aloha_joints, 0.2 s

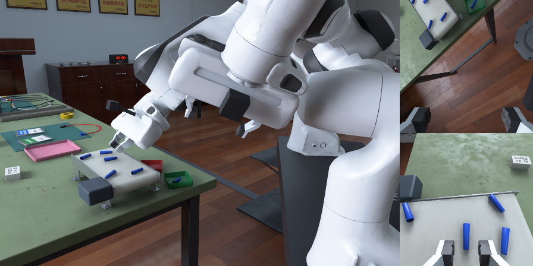R joints 58 48 -12 83 122 4 66, 628 169 102, 54 57 -62, 73 -68 0, 27. L joints -79 -88 38 174 68 101 31, 317 420 263, 42 -28 -86, -90 -26 -35, 80. Camera 246 930 402, 18 -94 -30, -98 -20 2
[-1.371, -1.530, 0.672, 3.032, 1.184, 1.769, 0.541, 1.00, 1.014, 0.846, -0.212, 1.443, 2.137, 0.062, 1.158, 0.33]

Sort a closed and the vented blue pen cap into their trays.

[-1.370, -1.530, 0.672, 3.032, 1.184, 1.769, 0.542, 1.00, 1.023, 0.893, -0.228, 1.403, 2.176, 0.064, 1.143, 0.33]
